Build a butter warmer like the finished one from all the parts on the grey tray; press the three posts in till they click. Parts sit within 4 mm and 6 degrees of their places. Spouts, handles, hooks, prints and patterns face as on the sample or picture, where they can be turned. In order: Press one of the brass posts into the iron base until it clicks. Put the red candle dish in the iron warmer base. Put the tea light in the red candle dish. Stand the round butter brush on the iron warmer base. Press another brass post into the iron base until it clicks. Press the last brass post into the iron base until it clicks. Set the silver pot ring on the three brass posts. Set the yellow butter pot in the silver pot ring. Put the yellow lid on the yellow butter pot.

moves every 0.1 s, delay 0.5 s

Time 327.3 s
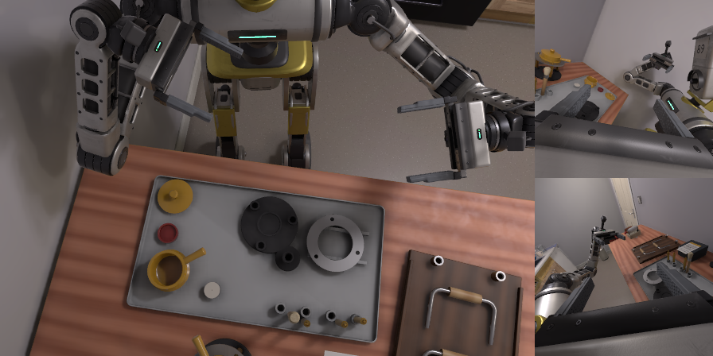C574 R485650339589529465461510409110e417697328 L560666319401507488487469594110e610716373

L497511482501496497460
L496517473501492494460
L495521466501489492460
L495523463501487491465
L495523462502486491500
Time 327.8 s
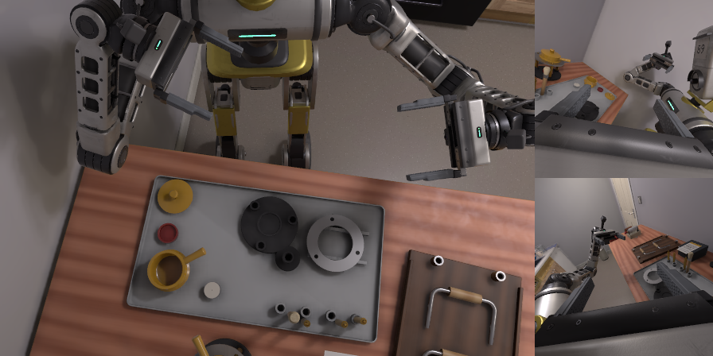C574 R485650339589529465461510409110e417697328 L560666319401507488486469594110e610716374

L496522464502486490500
L497522466502486490500
L497521466501485490500
L497520467501485490500
L497519468502485490500
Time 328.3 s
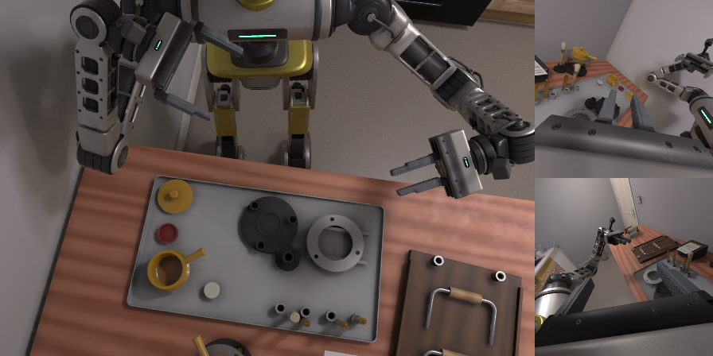C574 R485650339589529465461510409110e417697328 L557677302407520471465470589026e610714372

L497520468502485490500e494498487
L498520468502486490500
L498520468502486490500
L498521467501485490500
L497522465501485490500
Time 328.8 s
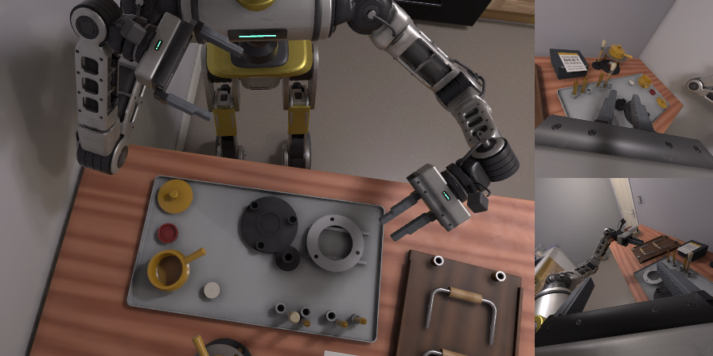C574 R485650339589529465461510409110e417697328 L555689283423538449438476575026e611711368

L497523463502486490500
L497524462502486491500
L497525466501488492500
L496524471501491494500
L496520479
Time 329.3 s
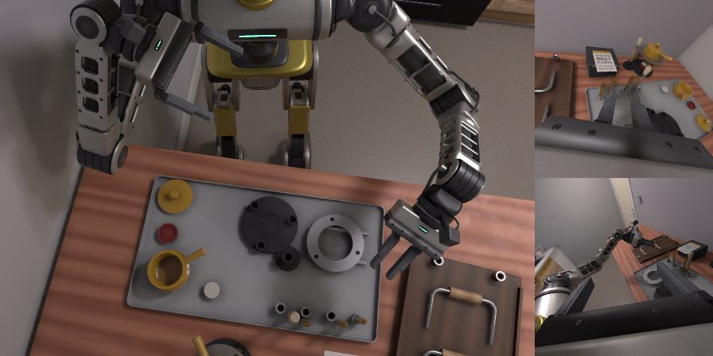C574 R485650339589529465461510409110e417697328 L554700265448552432417488555026e606710360

L497515488
L499508495
L500503499
hold
hold
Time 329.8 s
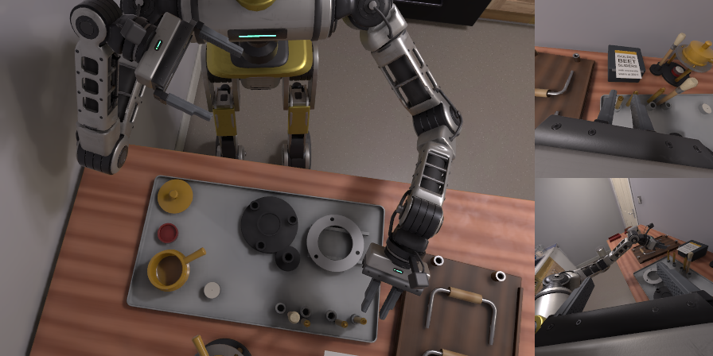C574 R485650339589529465460510409110e417697328 L552713247471560426407500537026e596710348

hold
L499504498
L498509497
L497511496
L497511496
L498509497
L499507497
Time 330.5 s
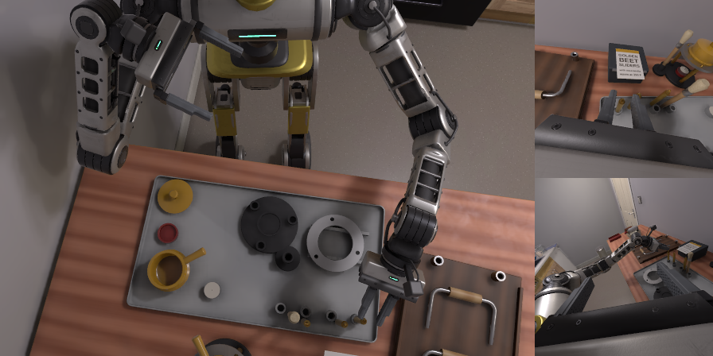C574 R485650339589529465461510409110e417697328 L551716245471560426407500536026e593711347

L499504498
hold
hold
hold
L500500500500500500474
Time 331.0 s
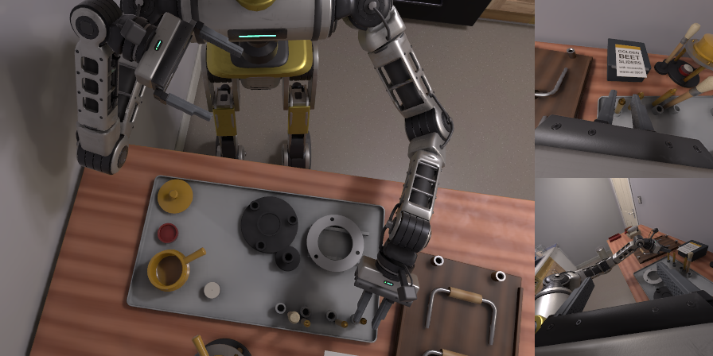C574 R485650339589529465461510409110e417697328 L550721243471560426407500536026e592713347

hold
hold
hold
hold
hold
L500490500
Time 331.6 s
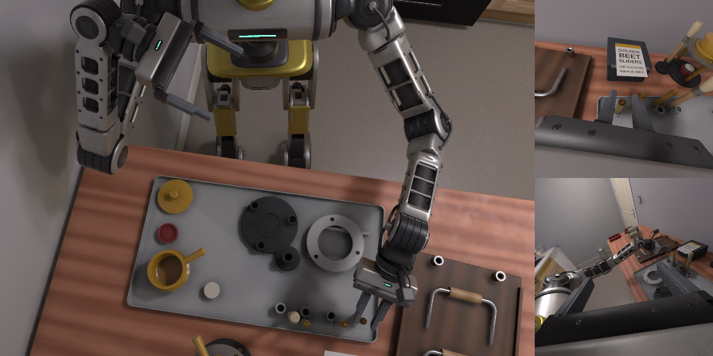C574 R485650339589529465461510409110e417697328 L550722242471560426407500536026e591713347

L499480502
L494473508500503500500
L486473516500506500500
L475480527500509500500
L466491536500512500500
L463496540500514500500
L463496541500515500500
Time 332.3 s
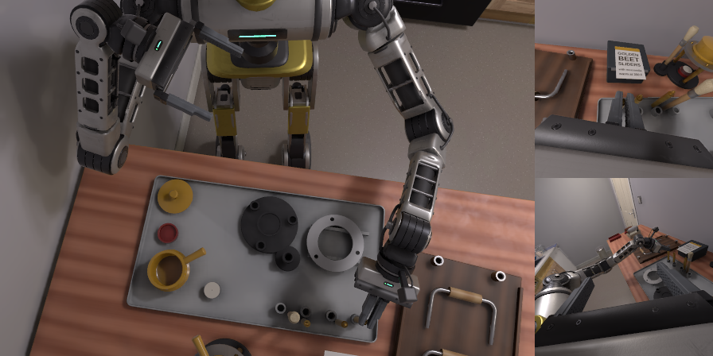C574 R485650339589529465461510409110e417697328 L550718243471560426407500536007e591711346

L462497542500516500500e500508506
L462497542500517500500
L462496542500517500500
L462496542500517500500
L462496542501517501500
